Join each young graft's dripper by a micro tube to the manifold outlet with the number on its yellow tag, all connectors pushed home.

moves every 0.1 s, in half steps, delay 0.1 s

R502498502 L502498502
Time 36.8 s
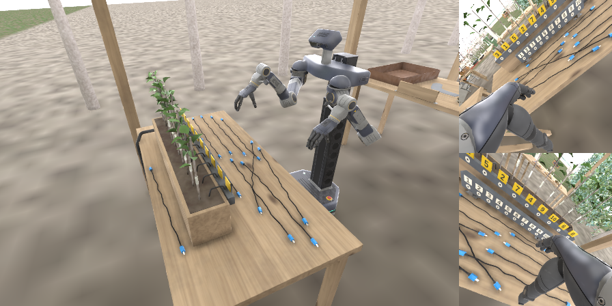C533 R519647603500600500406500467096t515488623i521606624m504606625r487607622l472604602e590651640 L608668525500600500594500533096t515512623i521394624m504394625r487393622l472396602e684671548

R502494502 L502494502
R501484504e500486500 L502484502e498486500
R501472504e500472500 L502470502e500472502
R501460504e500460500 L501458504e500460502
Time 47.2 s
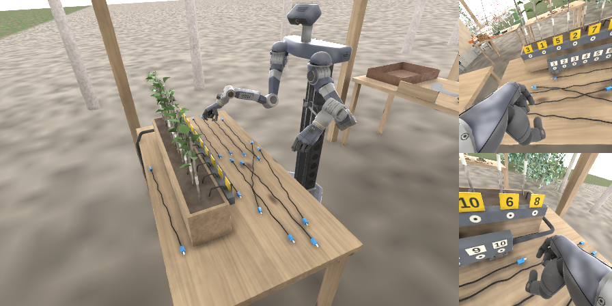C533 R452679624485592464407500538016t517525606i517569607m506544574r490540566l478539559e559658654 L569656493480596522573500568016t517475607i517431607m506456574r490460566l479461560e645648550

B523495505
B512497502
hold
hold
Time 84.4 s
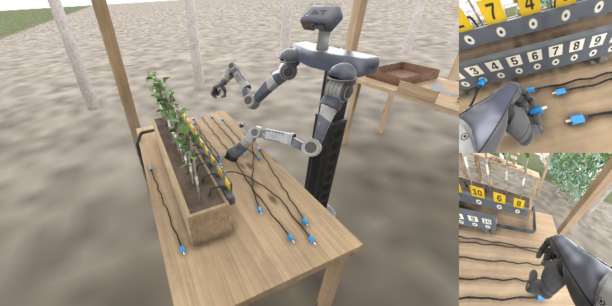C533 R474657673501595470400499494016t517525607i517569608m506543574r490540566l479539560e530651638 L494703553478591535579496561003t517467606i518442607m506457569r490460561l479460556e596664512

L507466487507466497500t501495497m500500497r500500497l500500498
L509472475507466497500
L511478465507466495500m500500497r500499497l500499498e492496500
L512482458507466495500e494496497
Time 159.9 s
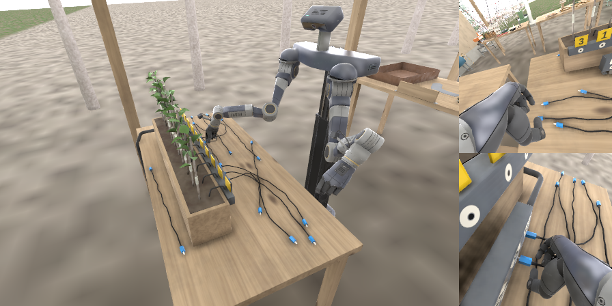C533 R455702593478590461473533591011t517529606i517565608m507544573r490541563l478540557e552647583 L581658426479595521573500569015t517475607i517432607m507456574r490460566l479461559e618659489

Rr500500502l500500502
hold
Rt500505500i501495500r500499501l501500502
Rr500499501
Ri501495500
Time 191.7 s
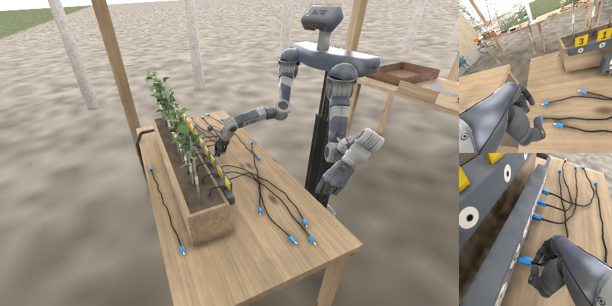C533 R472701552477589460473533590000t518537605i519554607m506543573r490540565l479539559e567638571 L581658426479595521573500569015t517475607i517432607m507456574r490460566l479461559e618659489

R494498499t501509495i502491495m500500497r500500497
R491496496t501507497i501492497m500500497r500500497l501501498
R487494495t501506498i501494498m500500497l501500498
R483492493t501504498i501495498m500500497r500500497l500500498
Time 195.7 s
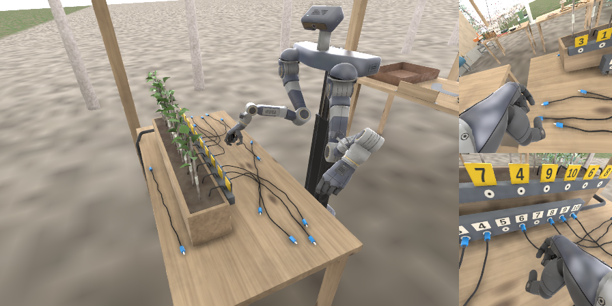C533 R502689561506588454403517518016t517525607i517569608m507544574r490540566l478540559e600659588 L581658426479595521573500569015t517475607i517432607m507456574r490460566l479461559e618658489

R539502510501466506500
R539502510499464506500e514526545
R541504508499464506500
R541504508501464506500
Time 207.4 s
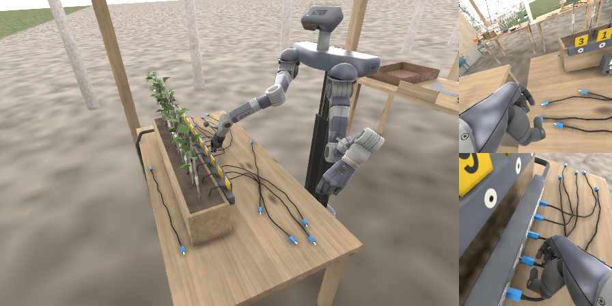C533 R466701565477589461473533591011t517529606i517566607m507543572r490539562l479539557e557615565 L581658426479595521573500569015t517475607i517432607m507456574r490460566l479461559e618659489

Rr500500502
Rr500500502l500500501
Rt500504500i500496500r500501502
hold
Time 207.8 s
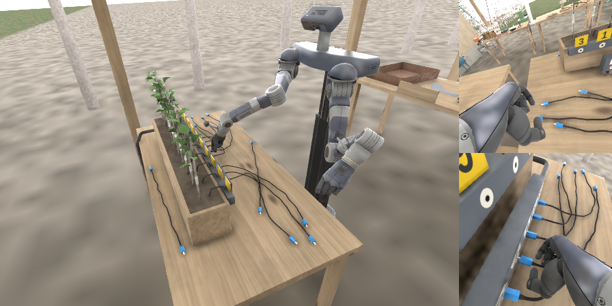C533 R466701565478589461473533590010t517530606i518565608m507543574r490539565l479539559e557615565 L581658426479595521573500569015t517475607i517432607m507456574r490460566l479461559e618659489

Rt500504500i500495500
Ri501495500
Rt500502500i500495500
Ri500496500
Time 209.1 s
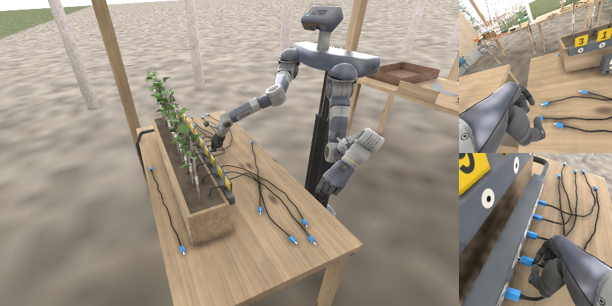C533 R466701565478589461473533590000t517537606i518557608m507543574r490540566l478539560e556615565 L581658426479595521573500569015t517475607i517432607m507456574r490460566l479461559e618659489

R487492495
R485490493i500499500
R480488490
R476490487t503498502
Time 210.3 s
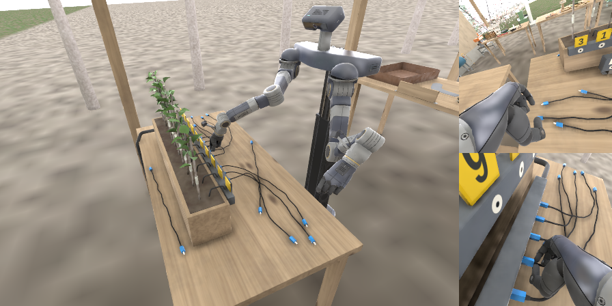C533 R464700564478590461475533591000t516537606i518558609m507543575r490540566l478539560e553616567 L582657427479595521573501569015t517475607i517432607m507456574r490460566l479461559e618659489

hold
Rt508497502i501494497e497512506
Re503530507
Re504540509
Rt506498501e506540511
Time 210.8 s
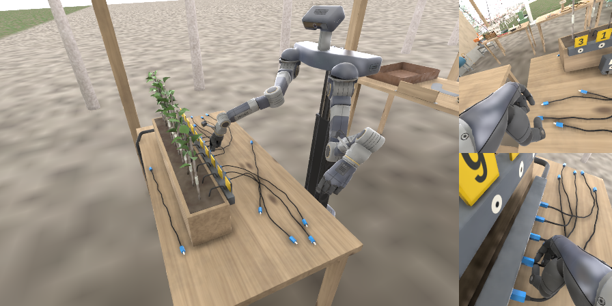C533 R464700564478590461475533591000t516537606i518558608m507543574r490540566l478539560e555622567 L582657427479595521573501569015t517475607i517432607m507456574r490460566l479461559e618659489

Rt503503499i501493497m500500498r500500499l501500498e501540515
Rt503507496i502490494m500500497r500500497l501500497e499542518
Rt503510495i502488493m500500497e496540520
Rt503508496m500500497r500500497l501500497e494538521
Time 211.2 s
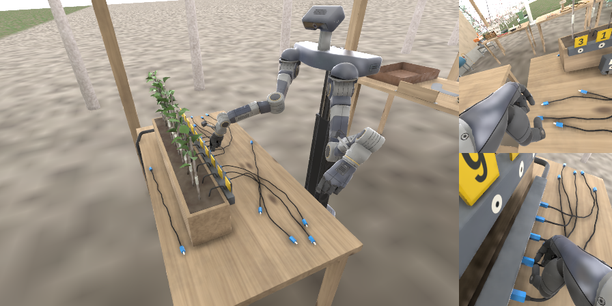C533 R464700564478590462475533591000t516539605i518558608m507543572r490540564l479539557e558631570 L582657427479595521573501569015t517475607i517432607m507456574r490460566l479461559e618658489

Ri502489494m500500497r500500497e493536523
Rt502506497m500500497l501500498e491534525
Rt502505497i502490495m500500497r500500497l500500498e486534528
Rt502504498i502491496m500500497l500500498e486532530
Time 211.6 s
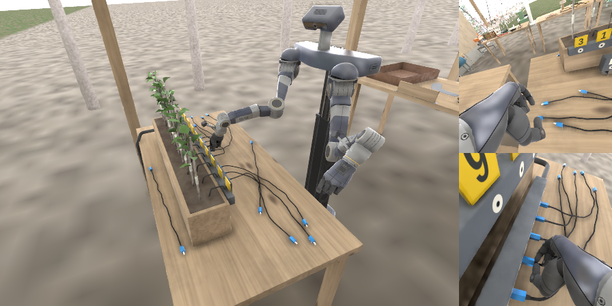C533 R464700564478590462475533591000t516540605i518558608m507543568r490540561l479539555e558640575 L582657427479595521573501569015t517475607i517432607m507456574r490460566l479461559e618658489

Rm500500497r500500497l500500498e484528530
R483494493t501502499i501495498m500500499r500500499e489524524
R494496501t500501500i500499500m500500501r500500501l500500501e503520515
R502492509t500499500i500501500m500500502e515514505
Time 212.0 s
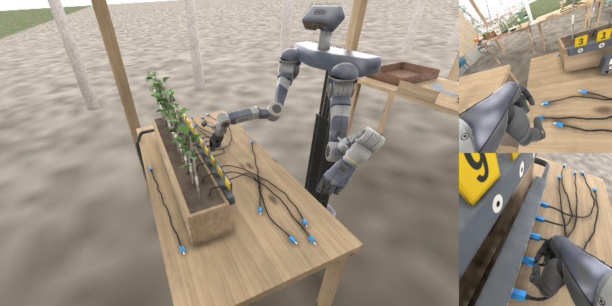C533 R464700564478589461474533591000t516540605i518558609m507543566r491540559l479539553e558647580 L581657426479595521573500569015t517475607i517432607m507456574r490460566l479461559e618658489

R509478514500496502500t500497500i500503500
R521464520502492502500t500495500i500504499
R538456526501484504500t500489501i499510499m500500503r500500502l500500502
R548456524503476507500t500489502m500500504r500501504l501499502
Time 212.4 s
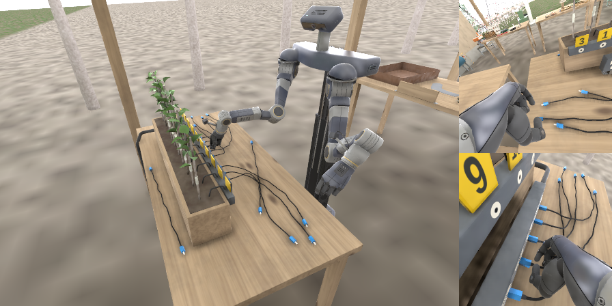C533 R468694567478589460467532589004t516535605i518563608m507543568r491540560l479539555e565650580 L581658426479595521573500569015t517475607i517432607m507456574r490460566l479461559e618659489

R553464508504470509500i499506500m500500505l501499502
R555472490504468509500t501495501r499501503l500500502
R555478470504466509500m499500502r499500502l500500502
R554484453504464509500m499500501
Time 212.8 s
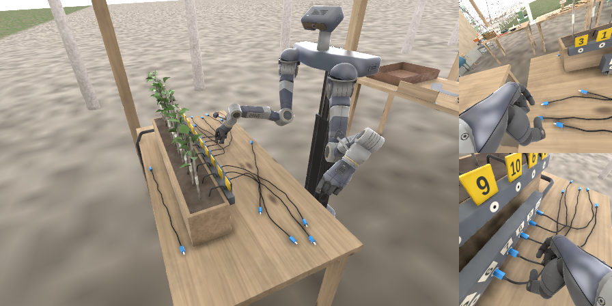C533 R478688566481589458448527581015t517526606i517569608m507543573r490541564l479539557e577658585 L581658426479595521573500569015t517475607i517432607m507456574r490460566l479461559e618659489

R554488441504464509500r500500501l500500502
R555488435504466509500m500500501r500500501e539510512
R556488431504466509500
R556490433504464509500
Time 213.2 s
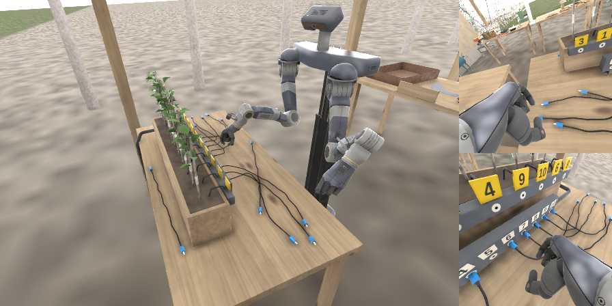C533 R492685551487590458424518562016t517525606i517569608m506543574r490540566l478539560e586661588 L581658426479595521573500569015t517475607i517432607m507456574r490460566l479461559e618658489

R554492433504464509500
R554490431504466509500
R554490431504466509500
R554490433504464509500
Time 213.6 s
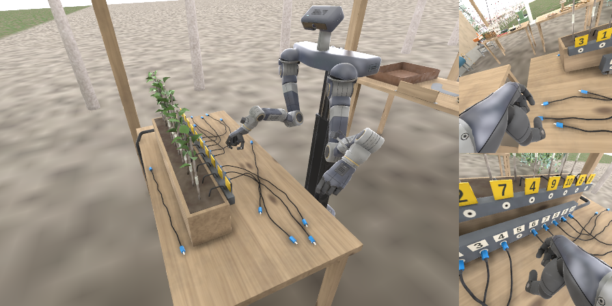C533 R504683535492591458409510540016t517525606i517569608m506543574r490540566l478539560e591663591 L581658426479595521573500569015t517475607i517432607m507456574r490460566l479461559e618658489

R554488433504464509500
R554488433504466509500e515494495
R551490435504468509500e514492492
R546492444502470509500e509494494
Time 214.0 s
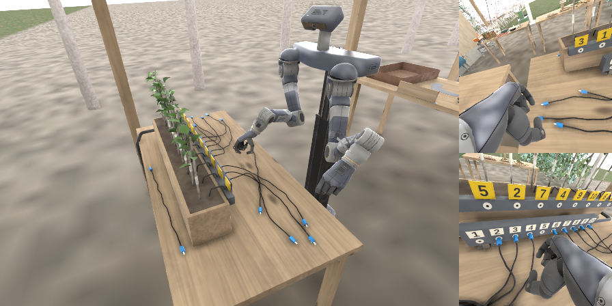C533 R516681520496592461401503516016t517525606i517569608m506543574r490540566l478539560e594662591 L581658426479595521573500569015t517475607i517432607m507456574r490460566l479461559e618658490

R532492461501478506500e505496495
R521494478502488502500e501498494
Re499498496
R502498502500498500500
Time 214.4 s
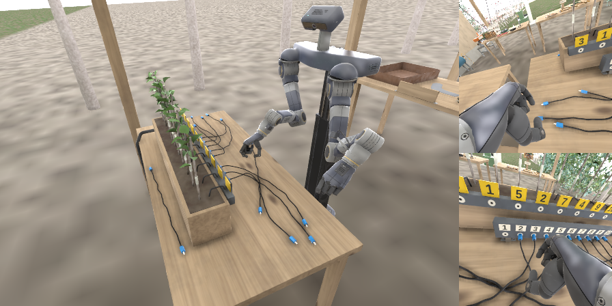C533 R521680513498592462400499505016t517525606i517569608m506543574r490540566l478539560e594662590 L581658426479595521573500569015t517475607i517432607m507456574r490460566l479461559e618659489

hold
hold
B500502500
B502508500
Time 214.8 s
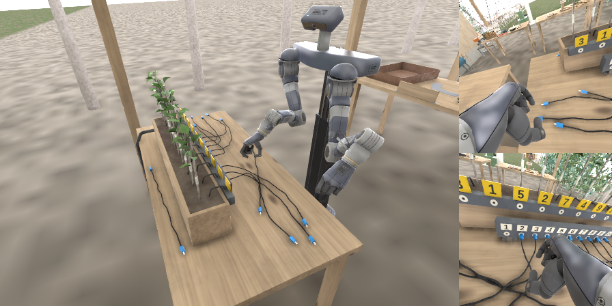C533 R521680513498592461400500504016t517525606i517569608m506543574r490540566l478539560e594662590 L581658426479595521573500569015t517475607i517432607m507456574r490460566l479461559e618659489

R502500500 B504519500
B507530500
B509540500
B510546500
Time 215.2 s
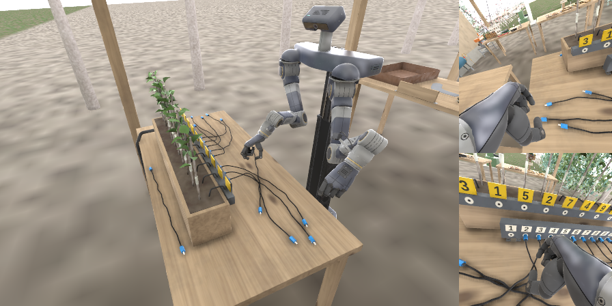C533 R523680502498592461400500504016t517525606i517569608m506543574r490540566l478539560e597662578 L583657415479596521573501569015t517475607i517432607m507456574r490460566l479461559e620658477

B511551500
B511553500
B511552500
B511549500
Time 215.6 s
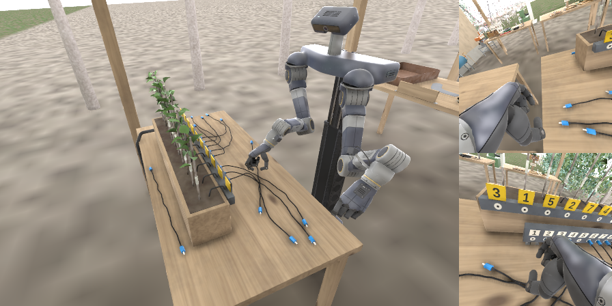C533 R527680480498592462400500504016t517525606i517569608m506543574r490540566l478539560e601662555 L588658393479595522573500569015t517475607i517432607m507456574r490460566l479461559e625658454

B510544500
B508537500
B506527500
B503516500
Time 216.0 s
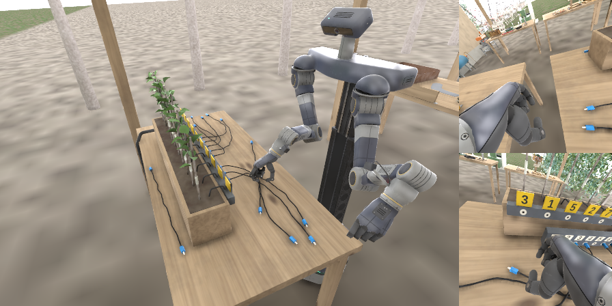C533 R531680460498592462400500504016t517525606i517569608m506543574r490540566l478539560e604662538 L591658373479595522573500569015t517475607i517432607m507456574r490460566l479461559e628659437

B501506500
hold
hold
hold
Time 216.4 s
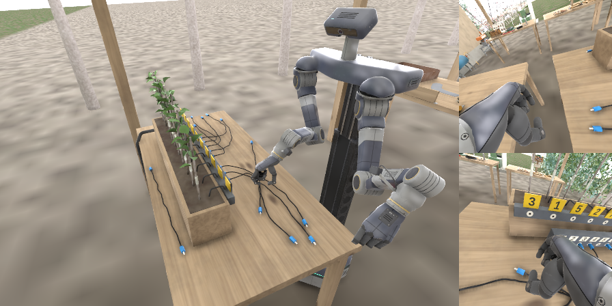C533 R531680460498592461400500504016t517525606i517569608m506543574r490540566l478539560e605662537 L591657373479596521573500569015t517475607i517432607m507456574r490460566l479461559e628659436

hold
hold
hold
hold
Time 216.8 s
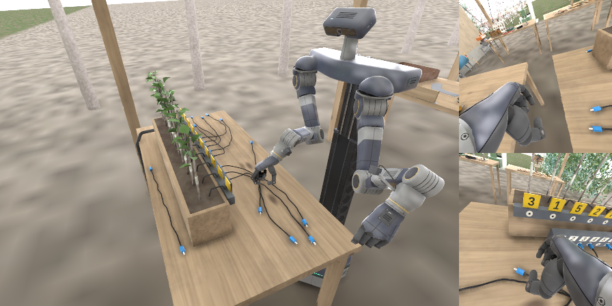C533 R531680459498592462400500504016t517525606i517569608m506543574r490540566l478539560e605662537 L592658372479595522573500569015t517475607i517432607m507456574r490460566l479461559e628658436

hold
hold
R501530504500502500500
R503562505498504500500
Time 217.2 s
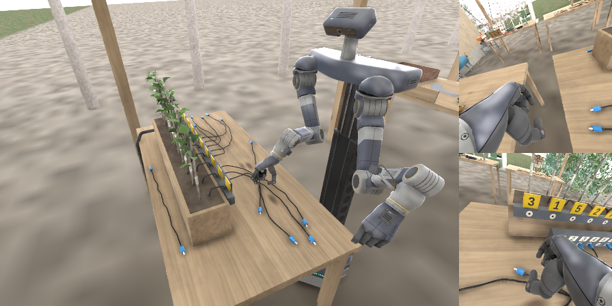C533 R531682460498592462400500505016t517525606i517569608m506543574r490540566l478539560e605663538 L592658373479595521573500569015t517475607i517432607m507456574r490460566l479461559e628659436

R503570505498504500500
R503560505500504500500
R501552506
R501544504
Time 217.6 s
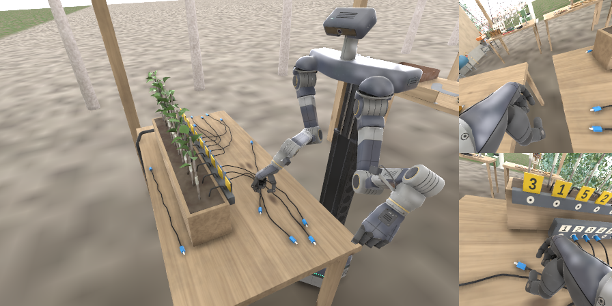C533 R531697460497592462400500507016t517525606i517569608m506543574r490540566l478539560e604666542 L592658373479595521573500569015t517475607i517432607m507456574r490460566l479461559e628658436

R502526502498500500500 L502498502
hold
hold
hold
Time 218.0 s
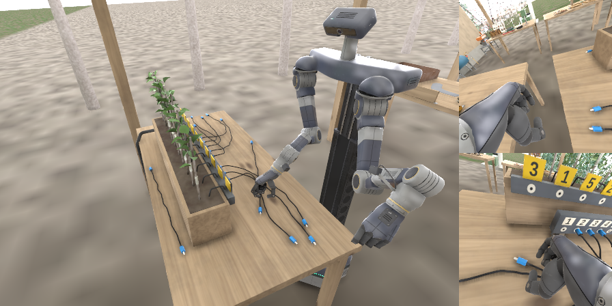C533 R531700460497592461400500507016t517525606i517569608m506543574r490540566l478539560e604666544 L592658373479595521573500569015t517475607i517432607m507456574r490460566l479461559e628658436

R491516484500502500500t500503499i500497499
R481534464500504500500t501510497i502491496m500500498r500500498l500501498
R479538461t500504499i501496499m500500499r500500499l501500500
R483536472500502500500t501510496i502490496m500500498r500500498l501501498
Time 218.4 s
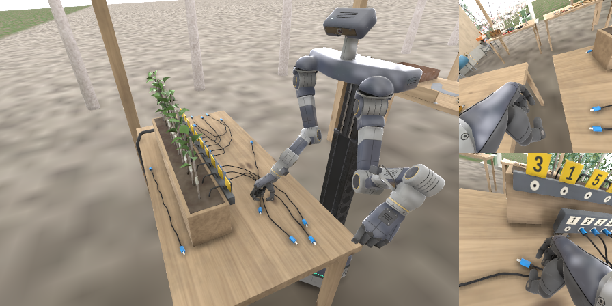C533 R528706454497592461400500509006t518532605i518563605m506543573r490540565l478539558e601663538 L592658373479595521573500569015t517475607i517432607m507456574r490460566l479461559e628658436

R491532486t500496502i499503503m500500501r500500501l500500501
R497526495i499504502l500500501
R502522500
R502518502
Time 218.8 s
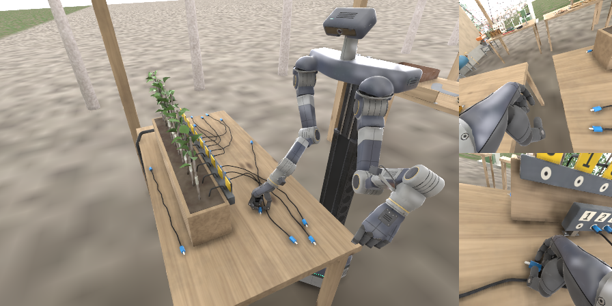C533 R527712452497592461400500510010t518529606i518565608m506543574r490540566l478539559e598662536 L592658373479595521573500569015t517475607i517432607m507456574r490460566l479461559e628658436

R501510504
hold
hold
Rt499499500
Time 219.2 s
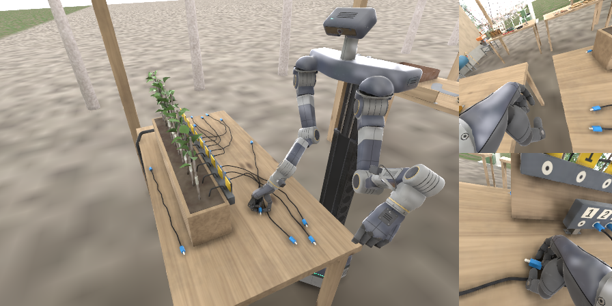C533 R527713452496592461400500510012t518528606i518566607m506543574r490541566l479539560e598662536 L592658373479595521573500569015t517475607i517432607m507456574r490460566l479461559e628658436

hold
Rt499505500i500495500
R502502502t499504501
R502500502
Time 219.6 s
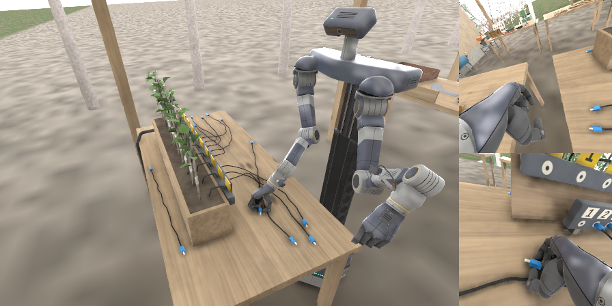C533 R527713452497592461400500510010t518529606i518564608m506543574r490541566l479539560e598662536 L592658373479595521573500569015t517475607i517432607m507456574r490460566l479461559e628658436

Rt500499500i501495500
Ri501495500
hold
Rt500501500i500499500
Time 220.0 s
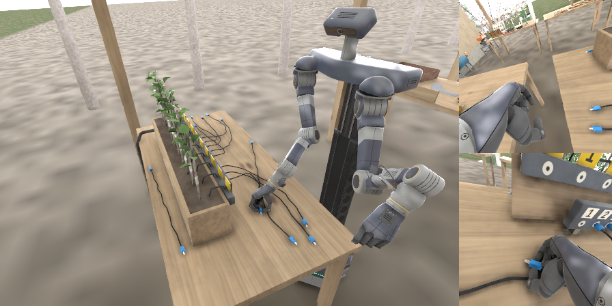C533 R527713452497592461400500510007t518528606i519558608m506543574r490541566l479539560e598662536 L592658373479595521573500569015t517475607i517432607m507456574r490460566l479461559e628658436

Rt501507498i501495497m500500499r500500499l500500499
R501498504500502500500t501512495i502490494m500500497r500500497l501500497
R499490504500504500500t501514494i502487493
R499478504498508500500t501513494m500500497r500500497
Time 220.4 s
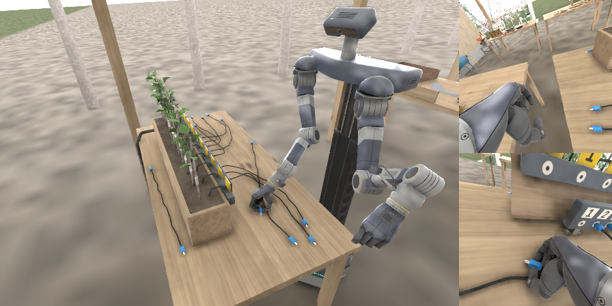C533 R527713452496592461401501511004t518532606i519557607m506543571r490540563l479539557e598662536 L592658373479595521573500569015t517475607i517432607m507456574r490460566l479461559e628658436

R502466502496516497500t501513494m500500497r500500497l501501497
R504458503495524493500m500500497e511480476
R503452507496530491500m500500497r500500497
R498454512496532491500m500500497r500501497l500500498
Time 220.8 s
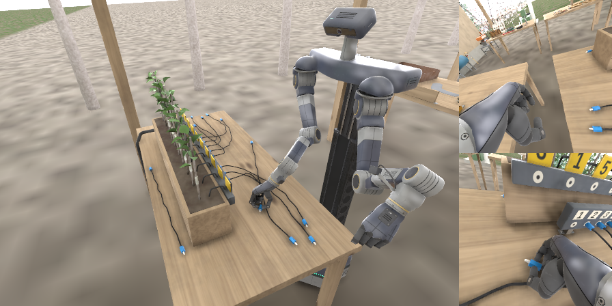C533 R527706452494591459403505525002t519533606i519557608m506543568r490540561l479540555e600659532 L592658373479595521573500569015t517475607i517432607m507456574r490460566l479461559e628658436

R494460519496534491500
R488466532496536491500m500500497r500501497l500500498
R483472544496536491500
R480480553496536491500
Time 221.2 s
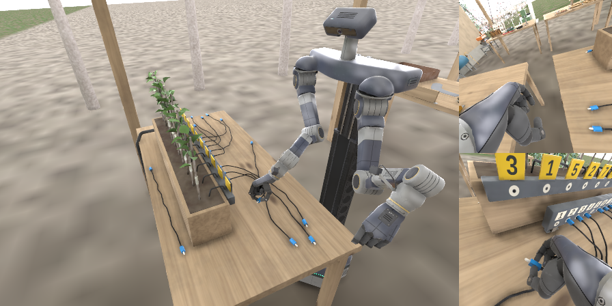C533 R524697457489590458414512549002t519533606i518558608m506543565r490541558l479540552e601656528 L592658373479595521573500569015t517475607i517432607m507456574r490460566l479461559e628658436

R476486559494536491500i503487492m500501499r500501499l500501499
R476492561494536491500
R476500561496534491500
R476508561496534491500e495494493
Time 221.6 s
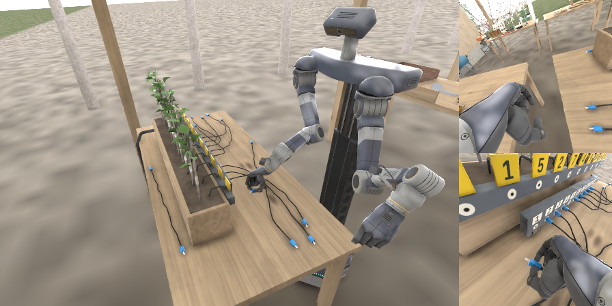C533 R518695471484589458433521571003t519533606i518557608m506544563r490542557l478541551e600656528 L592658373479595521573500569015t517475607i517432607m507456574r490460566l479461559e628658436

R476514561496536491500
R475516554496534491500
R470518547496530491500
R469516535497524493500
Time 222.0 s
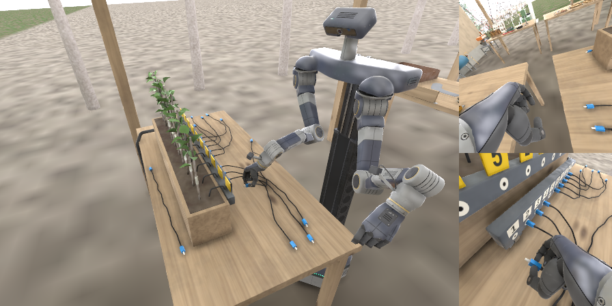C533 R513698481480589460453527584003t519533606i518557608m506544563r490542557l478541551e597655527 L592658373479595521573500569015t517475607i517432607m507456574r490460566l479461559e628658436

R466514518499516496500
R466512506498510498500
R472506499
R482502499
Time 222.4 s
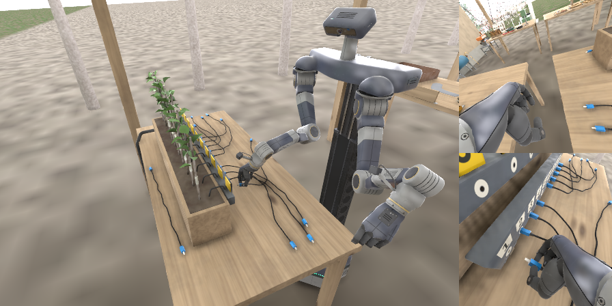C533 R505702484478589461464530588003t519533606i518557608m506544563r490542557l478541551e591652525 L591658373479595521573500569015t517475607i517432607m507456574r490460566l479461559e628658436

hold
hold
hold
R502498502
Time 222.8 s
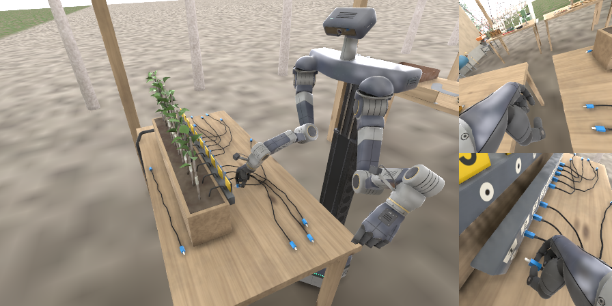C533 R504702484478589461463530588003t519533606i518557608m506544563r490542557l478541551e590652525 L592658373479595521573500569015t517475607i517432607m507456574r490460566l479461559e628658436

hold
hold
R494498499502492502500
R488498498504484503500t499511494i503487491m500501499r499501499l500501499
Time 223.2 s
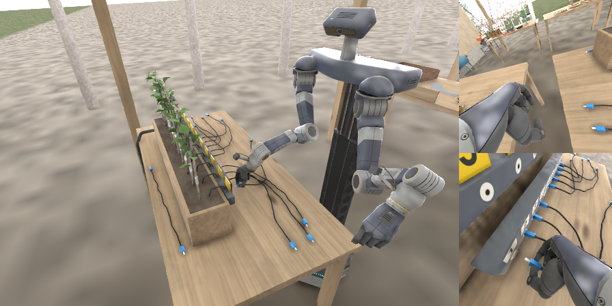C533 R503702483478589461461529587003t519533606i518557608m506544563r490542557l478541551e590652525 L592658373479595521573500569015t517475607i517432607m507456574r490460566l479461559e628658436

R484498499506480503500
R482498499507478505500
R482498497505486505500
R483498495
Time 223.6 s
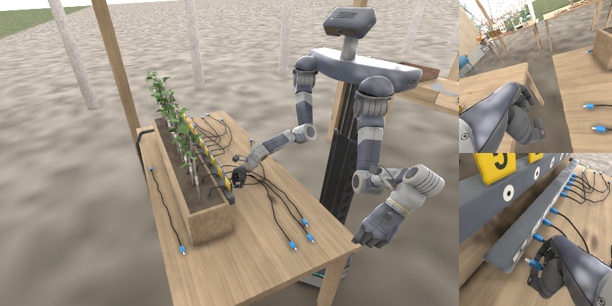C533 R499702482481591462449524582003t518533606i518558608m506545563r490543556l478542550e588652525 L592658373479595521573500569015t517475607i517432607m507456574r490460566l479461559e628658436

R485498495
R488498498
R488500500
R488500500498498500500
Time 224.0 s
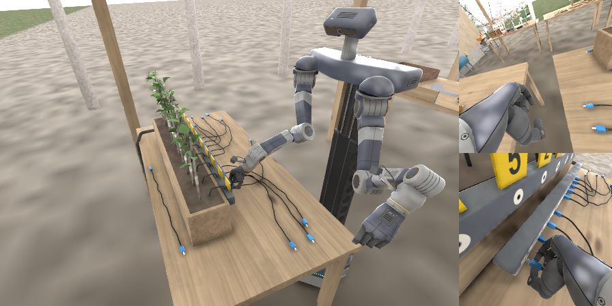C533 R497702481481591462449523582003t517534606i518558608m506545562r490543556l478542550e585651524 L592658373479595521573500569015t517475607i517432607m507456574r490460566l479461559e628658436

R488500500
hold
hold
R497498504
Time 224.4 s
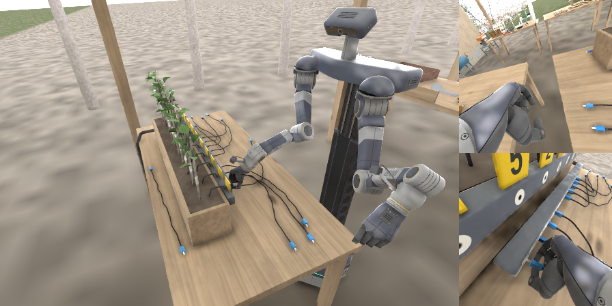C533 R497702481481591462448524582003t516534606i518558608m506545562r490543556l478542550e584650524 L592658373479595521573500569015t517475607i517432607m507456574r490460566l479461559e628658436

R505498507
R516500511
R528500516
R529500518
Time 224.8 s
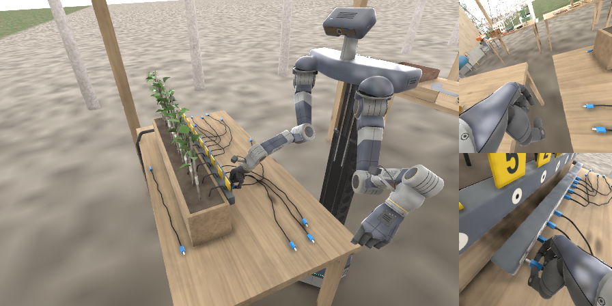C533 R500702483481590462448524582003t517533607i518558608m506545562r490543556l478542550e588653526 L591658373479595521573500569015t517475607i517432607m507456574r490460566l479461559e628658436

R524498513
R517498507
R509500504
R504500503
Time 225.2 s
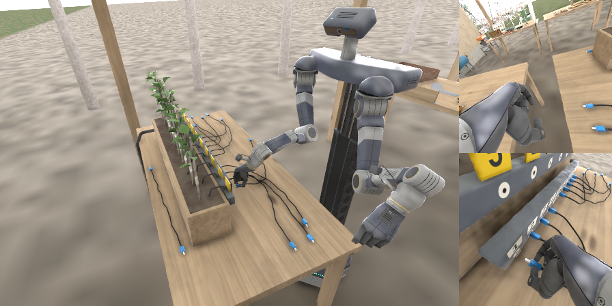C533 R503702484481590461448524582003t517533607i518558608m506545562r490543556l478542550e591655528 L592658373479595521573500569015t517475607i517432607m507456574r490460566l479461559e628658436

hold
hold
hold
hold
R488496500500506498500
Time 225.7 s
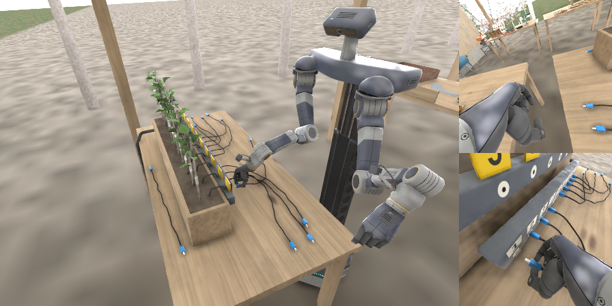C533 R503702484481590461448524582003t517533607i518558608m506545562r490543556l478542550e591655528 L592658373479595521573500569015t517475607i517432607m507456574r490460566l479461559e628658436

R476494495499508496500
R474494495498506498500e474474479
R478498496
R485498495
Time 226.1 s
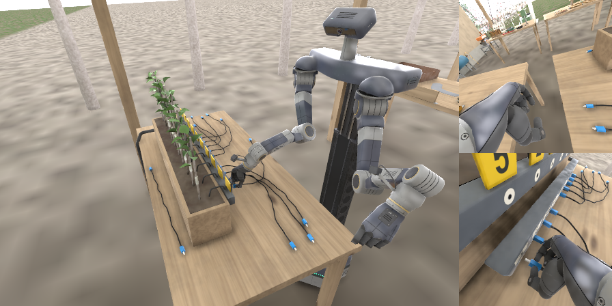C533 R498701482482591462452525584003t517533607i518558608m506545562r490543556l478542550e586650524 L592658373479595521573500569015t517475607i517432607m507456574r490460566l479461559e628658436

R488498498
R488498498
R488500500
R490500500
